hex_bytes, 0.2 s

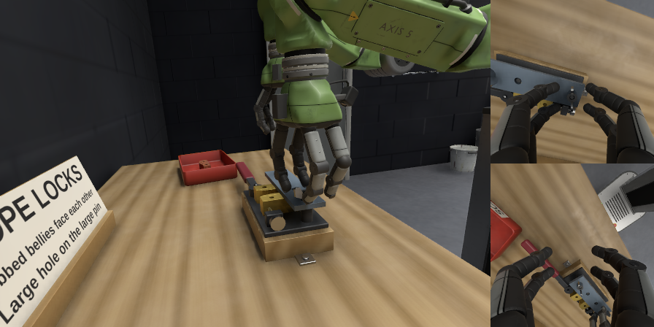R 85 92 624, 0 100 0, 91 0 -41, 59, tips 18 -38 146, 18 38 146, -18 38 146, -18 -38 146. L 80 144 375, 0 100 0, 42 0 -91, 39, tips 19 27 146, 18 -27 146, -18 -27 147, -18 27 147. Base. Camera 1100, -2 27 96, 100 7 0

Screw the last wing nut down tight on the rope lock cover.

80080080080080080086D8008008008008008008008008008008008008018018068008017EDC198007D38008008328008008328008007CE800800800800
